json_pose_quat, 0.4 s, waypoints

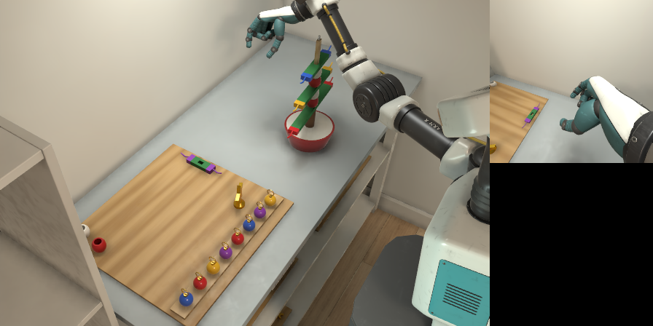R 706 -382 330, 12 50 -86, 99 -1 13, 33, tips 15 14 124, 15 80 125, 7 43 74, -10 40 66, -22 39 59. Base. Camera 72 642 1074, 40 -59 -70, -83 -55 0
{"arm": {"position": [0.706, -0.382, 0.330], "rotation": [0.135, -0.673, -0.689, -0.230], "gripper": 0.033, "thumb": [0.015, 0.014, 0.124], "index": [0.015, 0.080, 0.125], "middle": [0.007, 0.043, 0.074], "ring": [-0.010, 0.040, 0.066], "little": [-0.022, 0.039, 0.059]}, "base": [0.000, 0.000, 0.000]}

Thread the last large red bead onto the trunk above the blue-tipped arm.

{"arm": {"rotation": [0.135, -0.674, -0.689, -0.230], "middle": [0.007, 0.044, 0.073], "ring": [-0.010, 0.040, 0.065]}, "base": [0.023, 0.103, 0.223]}
